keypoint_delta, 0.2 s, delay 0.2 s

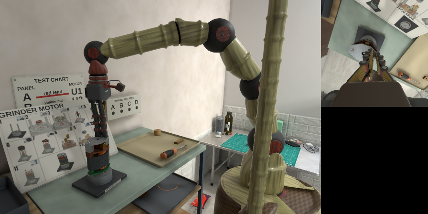R -215 250 694, 0 100 0, 13 0 99, 8. Camera 440, 0 22 97, 100 0 0

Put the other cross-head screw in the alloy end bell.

R505500505485500517513500482
